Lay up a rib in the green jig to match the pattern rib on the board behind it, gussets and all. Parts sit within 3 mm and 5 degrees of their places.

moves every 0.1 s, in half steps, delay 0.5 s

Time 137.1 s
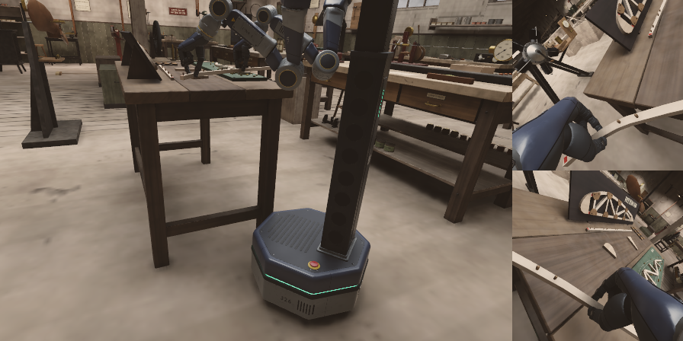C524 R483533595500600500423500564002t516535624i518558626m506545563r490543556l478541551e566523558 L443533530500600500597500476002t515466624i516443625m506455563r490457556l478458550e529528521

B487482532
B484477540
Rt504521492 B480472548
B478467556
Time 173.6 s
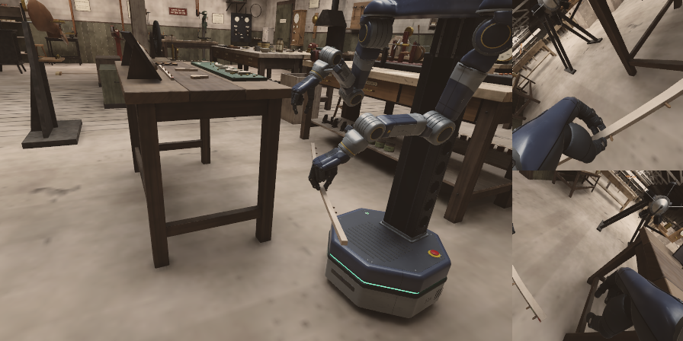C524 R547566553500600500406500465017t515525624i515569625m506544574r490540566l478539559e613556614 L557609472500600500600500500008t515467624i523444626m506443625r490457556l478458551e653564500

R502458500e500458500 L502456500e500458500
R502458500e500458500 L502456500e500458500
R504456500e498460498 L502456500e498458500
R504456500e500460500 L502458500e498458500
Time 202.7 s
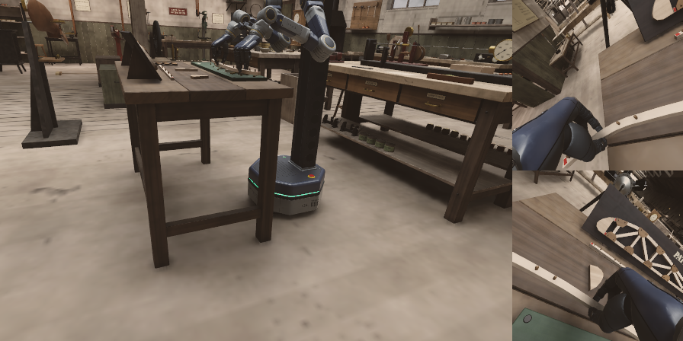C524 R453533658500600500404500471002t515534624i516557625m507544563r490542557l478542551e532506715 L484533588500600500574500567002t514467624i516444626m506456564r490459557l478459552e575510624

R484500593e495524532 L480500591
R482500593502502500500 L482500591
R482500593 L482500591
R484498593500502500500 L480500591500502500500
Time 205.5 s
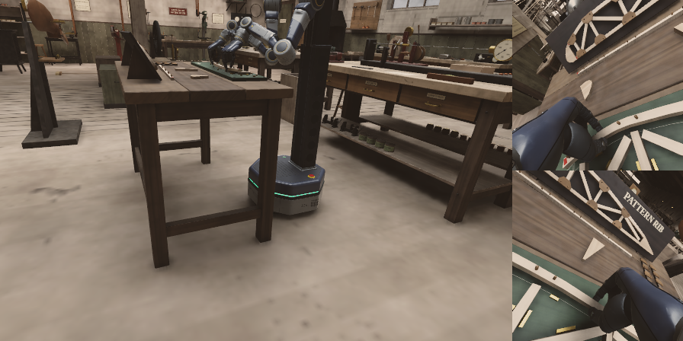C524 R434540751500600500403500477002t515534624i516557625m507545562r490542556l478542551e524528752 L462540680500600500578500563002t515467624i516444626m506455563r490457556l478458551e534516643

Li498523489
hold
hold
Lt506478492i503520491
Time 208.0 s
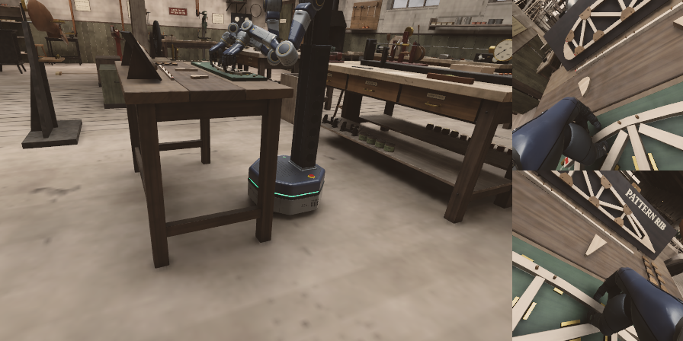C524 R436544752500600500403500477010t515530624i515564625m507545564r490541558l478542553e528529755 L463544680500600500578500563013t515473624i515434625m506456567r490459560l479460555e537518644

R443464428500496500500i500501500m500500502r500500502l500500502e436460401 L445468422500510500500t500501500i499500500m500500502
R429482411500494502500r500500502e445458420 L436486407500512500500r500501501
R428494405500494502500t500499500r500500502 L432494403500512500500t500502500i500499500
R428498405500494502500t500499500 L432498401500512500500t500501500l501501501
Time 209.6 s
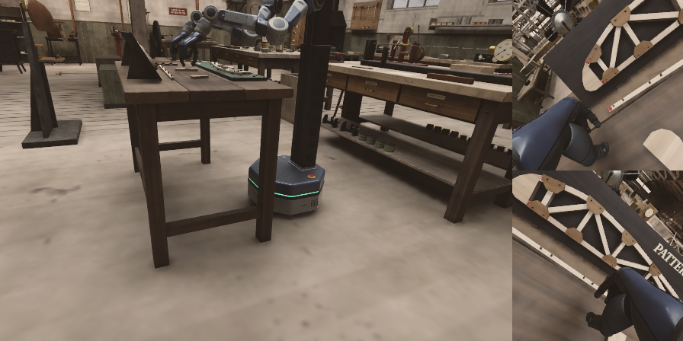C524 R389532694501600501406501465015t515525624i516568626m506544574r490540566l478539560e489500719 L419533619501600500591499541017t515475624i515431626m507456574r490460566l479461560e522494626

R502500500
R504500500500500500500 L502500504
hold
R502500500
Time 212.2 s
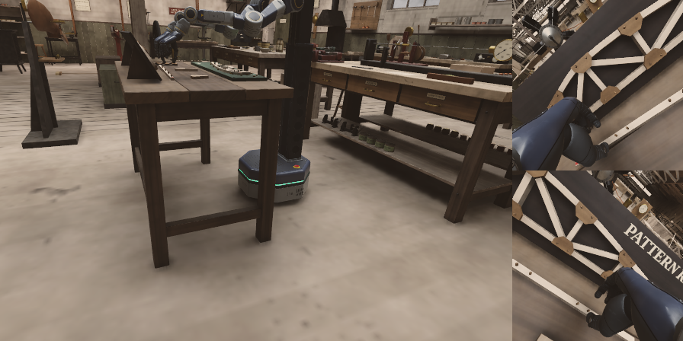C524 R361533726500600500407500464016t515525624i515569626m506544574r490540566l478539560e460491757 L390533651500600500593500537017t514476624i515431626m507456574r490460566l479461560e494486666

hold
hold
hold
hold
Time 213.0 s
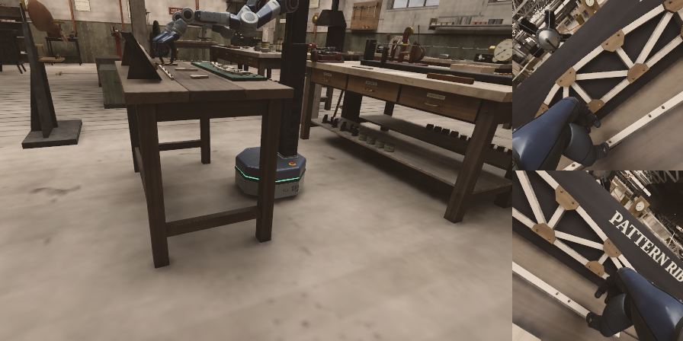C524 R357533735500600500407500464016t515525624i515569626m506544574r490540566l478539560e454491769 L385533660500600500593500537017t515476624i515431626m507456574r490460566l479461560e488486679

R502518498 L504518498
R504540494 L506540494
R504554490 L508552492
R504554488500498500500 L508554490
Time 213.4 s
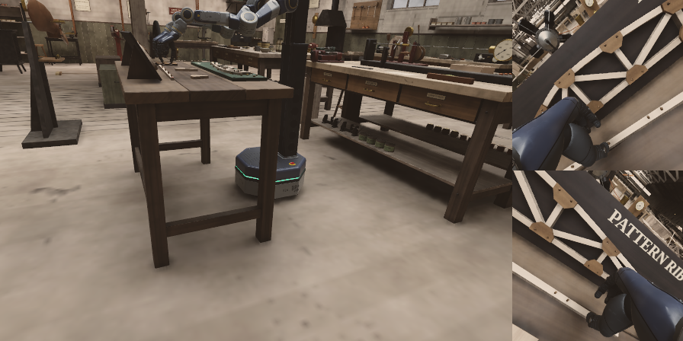C524 R356533736500600500407500464016t515525624i515569626m506544574r490540566l478539560e454491770 L385533661500600500593500537017t515476624i515431626m507456574r490460566l479461560e488486679

R504546494 L506548494
R502534500 L504534500
R502518502 L504518502
hold
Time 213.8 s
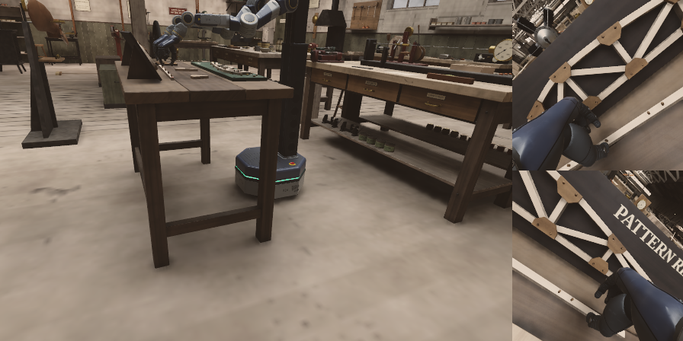C524 R356537735500600500407500464016t515525624i515569626m506544574r490540566l478539560e454492770 L385537660500600500593500537017t515476624i515431626m507456574r490460566l479461560e488488680

hold
Rt500505500i500495500 Lt500495500i500506500
Ri500494500 Lt500494500i500507500
Rt500505500i500494500 Li500507500
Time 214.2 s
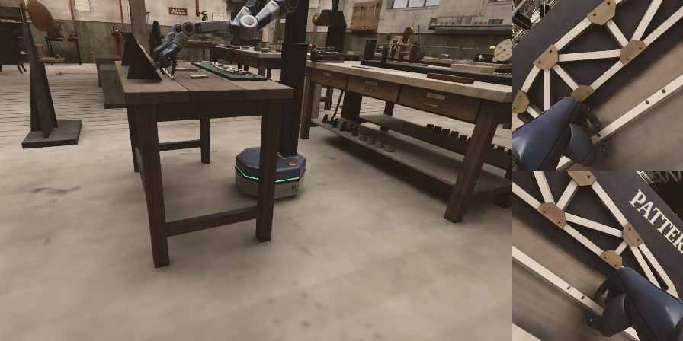C524 R357548733500600500407500463016t515525624i515569626m506544574r490540566l478539560e453494773 L386548658501600500593499536017t515476624i515431626m507456574r490460566l479461560e488490682

Rt500505500i501494500 Lt501495500i501507500
Rt500504500i501494500 Lt500496500i501507500
Rt500504500i501494500 Lt500495500i501507500
Ri500494500 Lt500499500i500503499
Rt501505498i501494498 Lt501492497i502510496m500500499r500500499l500500499
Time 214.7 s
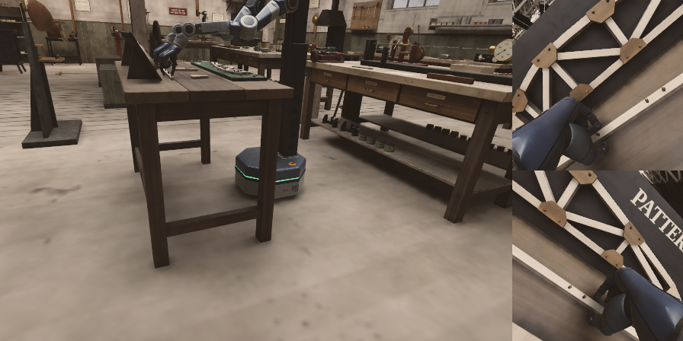C524 R357548733500600500407500463011t515528624i515565626m506544574r490540566l478539560e453494773 L386549658500600500593500537011t515472625i515435626m507456574r490460566l479461560e488491682

Rt501513496i502487495m500500497r500500498l501500498 Lt502483494i503517493m500500497r500500497l500500497
Rt503521492i504480491r500500497 Lt502477491i504522490l501500497
Rt502522492m500500497l501500497 Lm500500497r500500497
Rt502522492i503479491m500500497r500500497 Lt502479492m500500497r500500497l501499497
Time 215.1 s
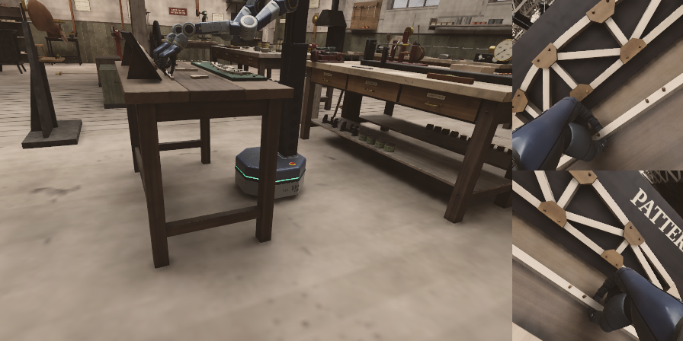C524 R357548733500600500407500463004t515532625i516559626m506544574r490540566l478539560e453494773 L386548658500600500593500537004t515468625i516442627m507456574r490460566l479461560e488491682

R504494502m500500497r500500497l501500497 L502492506m500500497
R504476500m500500497 L502474506m500500497r500500497l500500498
R504456500m500500497r500500497l500500498 L504454504m500500497r500500497l500500498
R506440502m500500497l500500498 L506440504
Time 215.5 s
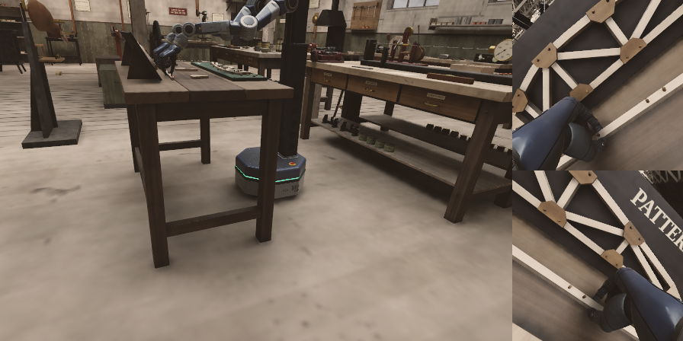C524 R357548733500600500407500463002t515533624i516557626m506544573r490540565l479539559e453494773 L386549658500600500593500537002t515467624i516443626m507456572r490460564l479461558e488491682

R512434506 L514436509m500500497r500499498l500499498
R535448519t503521492m500500497r500501498l500501498e531508481 L537448523e533508473
R563468534e557532484 L563468536500498500500m500500497r500499498e555530470
R578484543500498500500e568548495 L580486545
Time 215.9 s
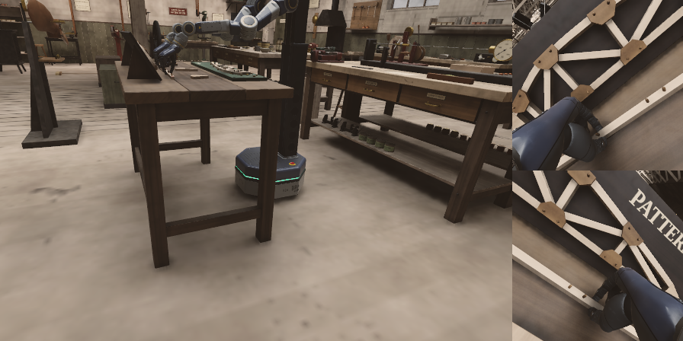C524 R356547733500600500407500463001t515534624i517557626m506544568r490540561l479539555e453494772 L386547658500600500593500537002t515466624i517443626m507456568r490460561l479460555e488490681

R584494545m500501498r500501499l500501499e568550505 L586494549t503480493m500499498r499499499l500499499
R584500547e566548511 L586500551
R582502547500498498500 L586500551
R582502547r500501499l500501499 L586502551502500498500r500498499
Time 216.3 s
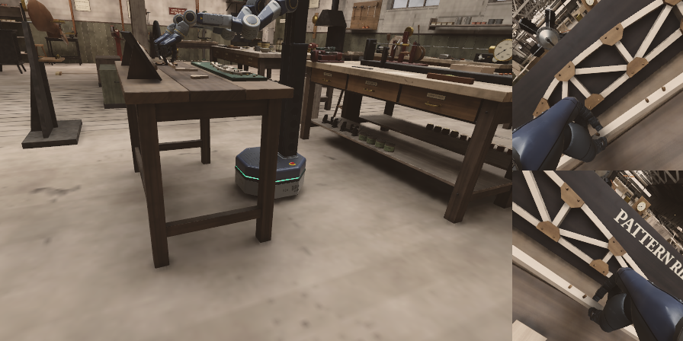C524 R360535735500600500407500463001t515534624i517557626m506544565r490540558l479540553e457494769 L389534660500600500593500537002t515466624i517443626m507456565r491460558l479460552e493490677

R584500547 L586500551502498498500
R584500547500498498500 L586500551e559538520
R584500547 L586500551e559536524
R584500547 L586502551500500498500e559538532
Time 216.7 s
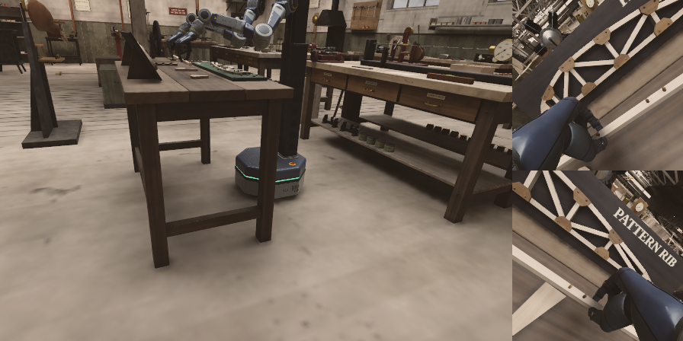C524 R377532744499600500407499462002t515534624i517557626m506545563r490542557l478541552e473505769 L407532670499600499593501538002t515466624i517443626m507455563r490459557l478459551e508501674

R584500547502498498500 L586502551e556540540
R584500547 L586502549e558538548
R584502547500498498500 L586502549500500498500e558538560
R582502547 L584500549500498498500e557536574
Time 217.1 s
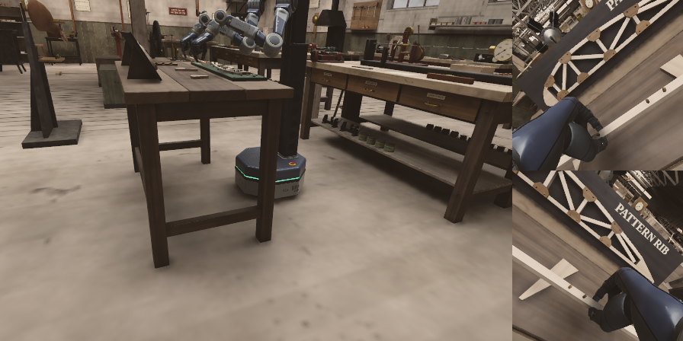C524 R394533754499600499408499461002t515534624i517557626m506545562r490542556l478542551e487515777 L426532680499600500592501539002t515466624i517443626m507455563r490457556l478459551e522511677

R580502547 L582500549e559530582
R572500543500498498500 L574500545e560512550
R563496538 L564498541e562486490
R563500534e458480652 L565502539500500498500e570460439
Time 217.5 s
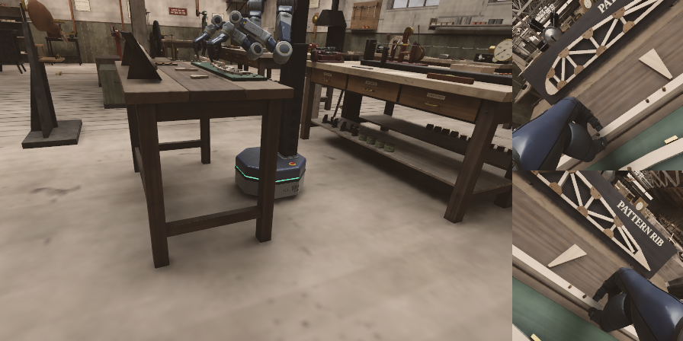C524 R412533763499600500408499461002t515534624i517557626m506545562r490542556l478542551e498524791 L444533690499600500592501539002t516466624i517443626m507455563r490457556l478459551e536520686

R571504537e466460653 L574508541e576436411
R571512537500498498500e481450637 L574514541e566424408
R551526526e492452600 L551528528502500498500e543434428
R526534513e498466560 L523534515e520454453
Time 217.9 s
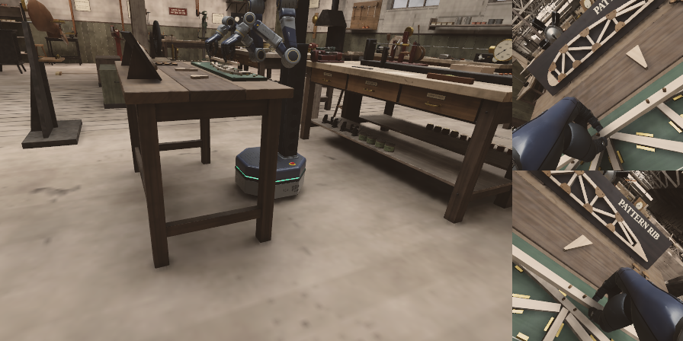C524 R429533773499600500409499460002t515534624i517557626m506545562r490542556l478542551e500530822 L461532699499600500591501541002t516467624i517444626m507455563r490457556l478459551e549526701

R508522504 L508524506t504479492i503521491e507478478
Le500494494
Rt504521493r499501500
L502498502500500500500
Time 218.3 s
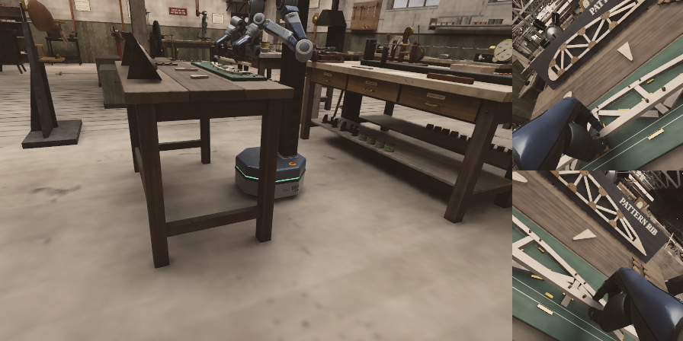C524 R441533780499600500409499459002t515534624i517557626m506545562r490542556l478542551e493522854 L474533707499600499591501541002t516467624i517444626m507455563r490457556l478459551e565513685

R504500502 L504500502
R510506502 L508504502e504486488
R512510502500502500500 L510510502e507476480
R510512502 L508514502500502500500e503478480
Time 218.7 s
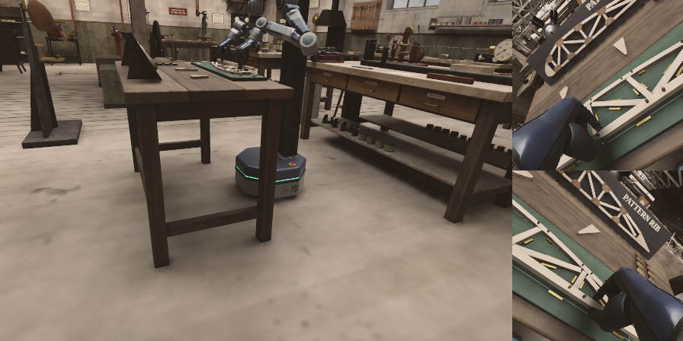C524 R446538782500600500409500459002t515534624i517557626m506545562r490542556l478542551e493518862 L479538709500600500591500541002t515466624i516444626m507455563r490457556l478459551e568507679

R504514500 L502514502e497484482
R496512498 L494510500e489490484
R492508496 L492508496e485492485
R496510498 L494510498e489492486
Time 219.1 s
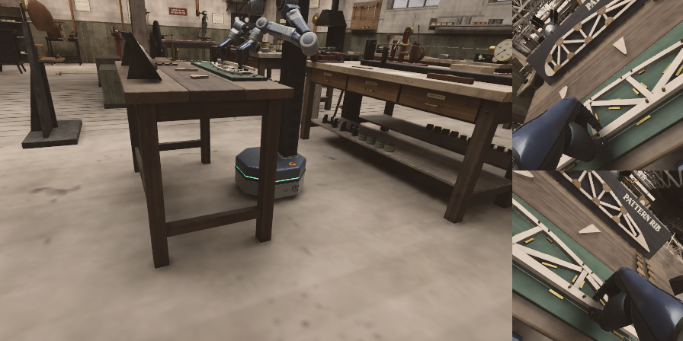C524 R447539782500600500409500458002t515534624i517557626m506545562r489543556l478542551e492517863 L480539709500600500591500541002t515466624i516443626m507455563r490457556l478459551e568506678

R500512500 L500512500e492490488
R502508502 L502508502e496494492
Le498500498
hold
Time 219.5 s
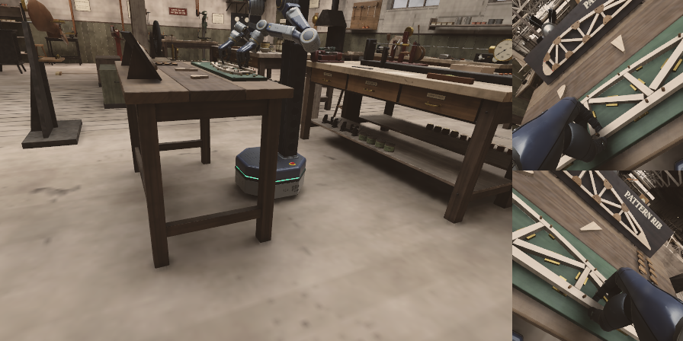C524 R447542782500600500409500459002t515534624i517557626m506545562r489543556l478542551e492516865 L480542709500600500592500540002t515466624i516443626m507455563r490457556l478459551e567502674

L502498502
Rt503514495i502486494 Lt502486496i502514495
Rt500503499i500497499 Lt500497499i500503499
Rt500499500i500501500 Lt500501500i500499500
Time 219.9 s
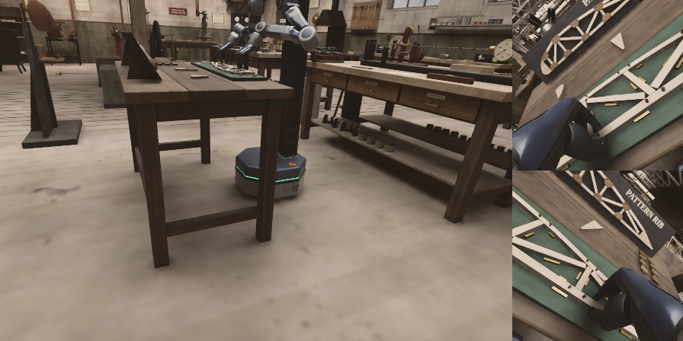C524 R446544782500600500409500459002t515534624i517557626m506545562r489543556l478542551e492516865 L479544709500600500592500540002t516466624i516443626m507455563r490457556l478459551e566500671

Rt500498500i500502500 Lt501502500i500498500
Rt500497500i500503500 Lt501503500i500497500
Rt500495500i499506500m500500501r500499501l500500501 Lt500505500i499494500m500500501r500501501l500500501
Rt500495500m500499505r500498503l501498504 Li499494499m500501505r500502504l500500503
Rt500498500m500499504r501497505l500499503 Lt499501500m500501504r500501503l500501503
Ri499501499m500499507r500499506l500499504 Li500498500m500501507r500501506l501502505
Lt500499500r500501505l500501503
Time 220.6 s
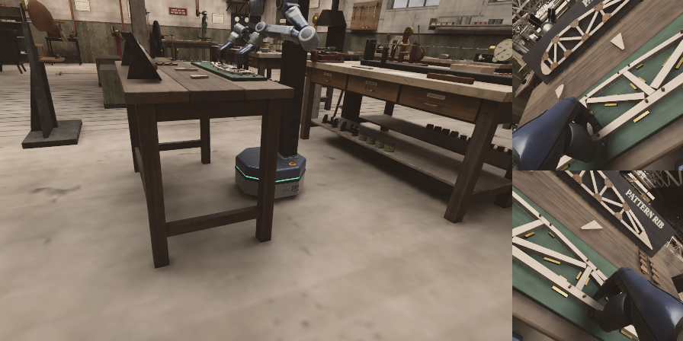C524 R446544782500600500409500459005t515533624i516560626m506545562r489543556l478542551e492516865 L479544709500600500592500540005t515468624i516441626m507455563r490457556l478459551e566500671

R500490500m500500503r500500504 L502490500m499499504r500500504l500500503
R500468500500498500500m500500502r500500502l501500502 L500466498500498500500m499500502r500500502l500500502
R492448492500492500500t500498500i500502500m500500502r500500502 L490446490500490500500t500503500i500497500m500500502r500500502
R471450469500478500500r500500502 L467450465498472500500m500500502
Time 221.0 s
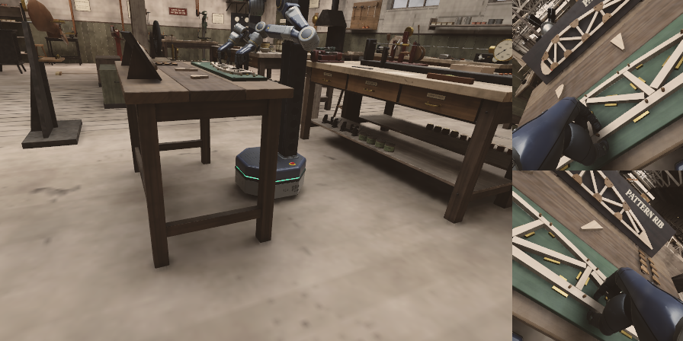C524 R446544782500600500409500459012t515528624i516566626m506544566r490541559l478540554e492516865 L479544709500600500592500540012t515473624i515435625m507456566r490459559l478459554e565500671

R452460450500466500500t500496500i500503500m500500502l500500501e505560370 L450464442498458500500t500503500m500500502l501500501
R454476452500468500500m500500502e515546368 L454482446500460500500t500505500i500496500m500500502r500500501
R465490465500476500500i500502500l500499501e529530379 L468494461500468500500
R473498473500480502500t500499500e547518366 L475498469500472500500
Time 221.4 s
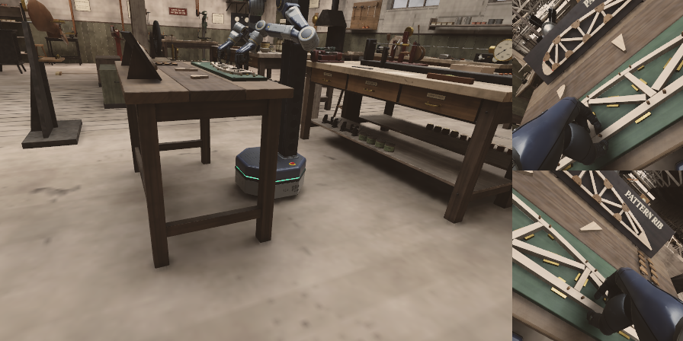C524 R446542782500600500409500459011t515528624i515566625m506543570r490540564l478540556e493517863 L479542709500600500591500541012t515472624i515434626m506456571r490459564l478460557e565501671

R479500475500480502500e554502348 L477498471498474502500
R477498475502480502500l501500501e534488357 L475500469498476502500
R469496471502478502500t500497500i500502500e505478380 L471500465500474500500t500503500i499497500
R452498454500466500500 L454500448500462500500t500504500i499496500
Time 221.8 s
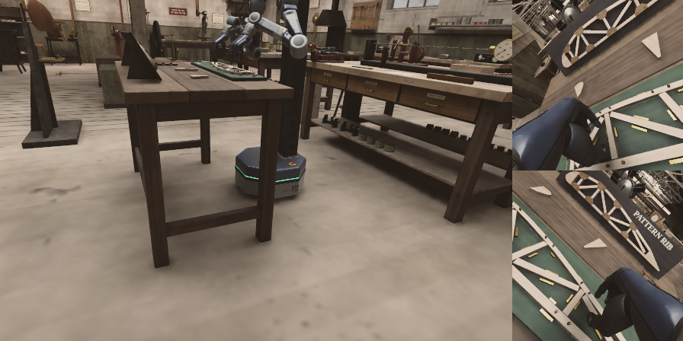C524 R438532773501600500419500441016t515525624i515569625m507543573r490540566l478540558e494528839 L470533699500600500578500562017t515476624i515431626m506456574r490459565l479460559e553511677

R436498435498454500500t500499500i500501500 L439500430498446500500t501500500i500500499e414490491
R423494423498446502500t500496500i500504500 L427500415498436500500t500505500i500495500e399476482
R417494417500442502500t500499500i499501500 L421498409498430500500t500501500i500499500e393464484
R419492419500442502500t500495500i499505500 L421498409498428502500t500509500i500491500e392456490
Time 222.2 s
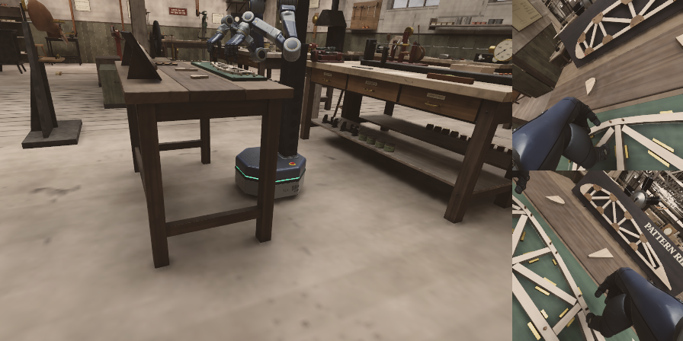C524 R432532767501600500429500430017t515524624i515570625m507543574r490540566l478539559e504529809 L465533692500600500565500576021t515478624i515428626m506456574r490459566l479460559e545515679

R423494421498444502500t500496500i500504500 L423496413498430502500e394450496
R433494431498450502500t500495500i500505500 L431498419498436502500e400446504
R448496446498460502500 L439506430498444502500t500505500i500495500e412446511
R460498456498468502500 L446514436498452502500t500501500i500499500
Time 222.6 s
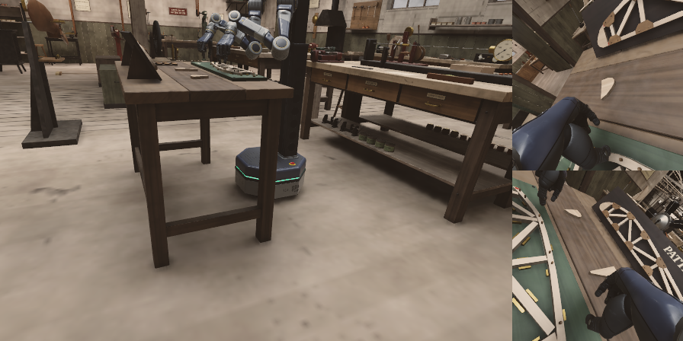C524 R419532753501600500454500411021t515522624i515572625m507543574r490540566l479540559e492520783 L452533677501600500532499595025t515481624i515426625m506456574r490459566l479460559e528513677

R471498467498476502500t500498500i500501500 L466528457498466502500t500503500i500497500
R481498479498484502500 L485540477498482502500
R492498490 L496532492
R500498498500498500500 L502512498
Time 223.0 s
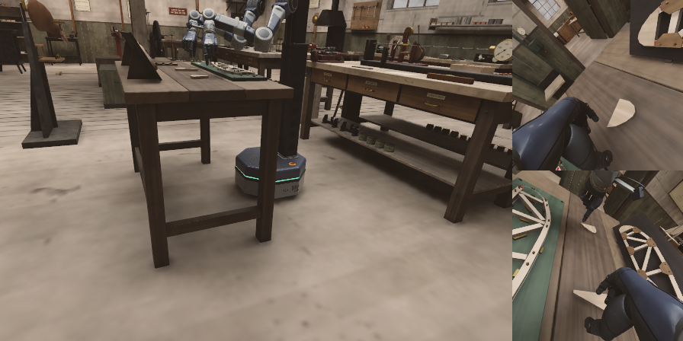C524 R403531738501600500490501400028t515517624i515577625m507543574r490540566l479540559e469506772 L437533660501600501486499599037t515489624i515418625m506456574r490459566l479460559e505502676

hold
R502500502
hold
R502510500 L502512500
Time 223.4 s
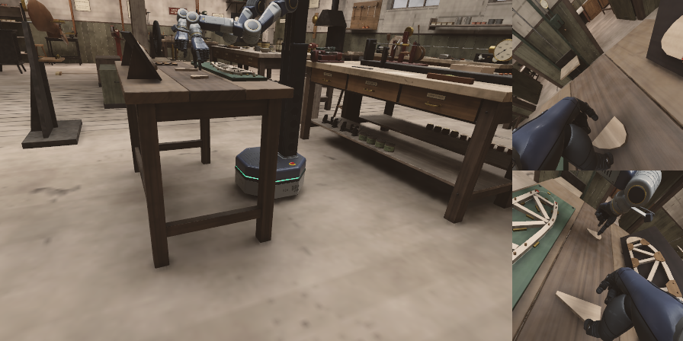C524 R394530728500600500514500401032t514514624i515579625m506543574r490540566l479540559e458497771 L426540648500600501455500589042t515492624i515414625m506456574r490459566l479460559e493495680

R504522498 L502526498500498500500
R504534496 L502530500
R504540496 L502526502t500497500i500503500
R504538498498500502500 L502518502t500495500i500505500
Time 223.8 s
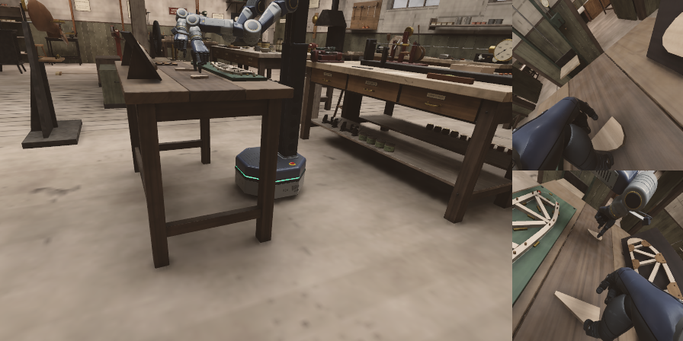C524 R394530728500600500515500401032t514514624i515579625m506543574r490540566l479540559e458497771 L426541648500600500455500589043t515493624i515413625m506456574r490459566l479460559e493495681

R504530498 Lt500495500i500505500
R504514498 Lt500496500i500505500
R502504500 Lt500497500i500505500
R502500502 Lt500497500i500505500
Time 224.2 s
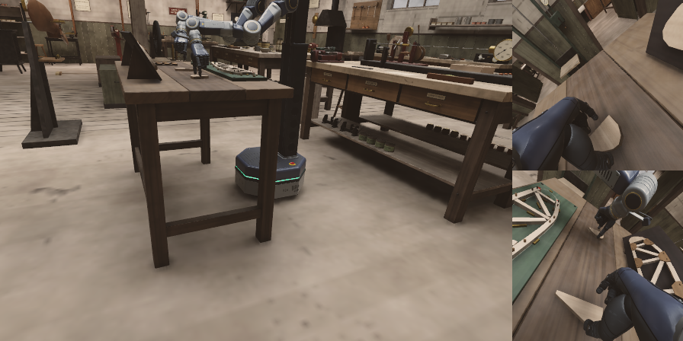C524 R394535727501600501515500401032t514514624i515579625m506543574r490540566l479540559e458498772 L426546647500600500454500589043t515493624i515413625m506456574r490459566l479460559e492496682

Lt500497500i500505500
Lt500496500i500505500
Lt500499500i500501500
Lt501492499i501507499m500500498r500500499
